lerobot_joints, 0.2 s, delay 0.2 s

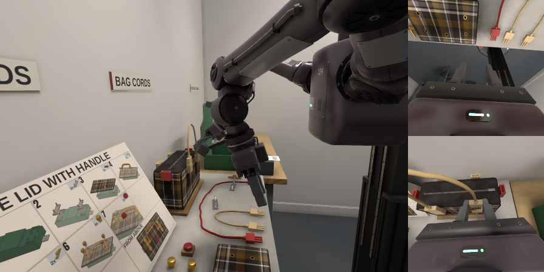R joints 120 24 -128 121 -56 -37 -1, 542 -95 197, 75 1 -66, 2 -100 1, 31. L joints 124 57 -127 125 -83 27 -31, 314 259 172, -34 0 -94, -1 -100 0, 46. Torso joints 752. Base. Camera 344 735 410, 20 -96 -21, -98 -20 -3
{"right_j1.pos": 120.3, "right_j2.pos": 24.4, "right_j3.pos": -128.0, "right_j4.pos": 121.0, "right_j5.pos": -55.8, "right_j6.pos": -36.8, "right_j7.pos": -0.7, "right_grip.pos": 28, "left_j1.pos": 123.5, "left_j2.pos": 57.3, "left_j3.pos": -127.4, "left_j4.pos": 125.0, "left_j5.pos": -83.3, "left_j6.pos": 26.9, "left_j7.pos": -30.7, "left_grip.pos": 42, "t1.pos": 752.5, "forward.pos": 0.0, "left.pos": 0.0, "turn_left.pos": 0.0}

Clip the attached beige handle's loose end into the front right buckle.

{"right_j1.pos": 115.9, "right_j2.pos": 25.1, "right_j3.pos": -127.3, "right_j4.pos": 119.8, "right_j5.pos": -55.4, "right_j6.pos": -40.2, "right_j7.pos": -2.8, "right_grip.pos": 0, "left_j1.pos": 123.4, "left_j2.pos": 57.2, "left_j3.pos": -127.5, "left_j4.pos": 124.8, "left_j5.pos": -83.2, "left_j6.pos": 26.8, "left_j7.pos": -30.7, "left_grip.pos": 42, "t1.pos": 753.3, "forward.pos": -0.2, "left.pos": 0.0, "turn_left.pos": 0.0}
